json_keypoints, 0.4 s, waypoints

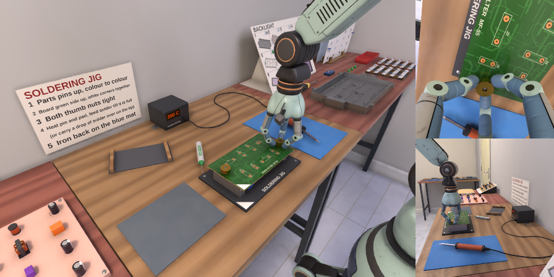R 300 -63 882, 0 0 -100, 97 -24 0, 21, tips 0 -18 146, 17 9 146, -15 10 146. Base. Camera 81 491 1269, 55 -62 -56, -76 -65 -2
{"arm": {"points": [300.0, -63.0, 1001.9, 280.0, -57.9, 882.0, 319.3, -67.8, 881.9], "thumb": [0.0, -18.0, 145.9], "index": [16.5, 9.3, 146.2], "middle": [-14.9, 9.8, 146.5]}, "base": [0.0, 0.0, 0.000]}

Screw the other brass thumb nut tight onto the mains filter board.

{"arm": {"points": [299.8, -63.2, 1002.7, 294.2, -51.1, 882.8, 305.0, -74.5, 882.7], "thumb": [0.0, -12.4, 143.4], "index": [10.2, 5.9, 143.3], "middle": [-8.7, 3.7, 143.3]}}
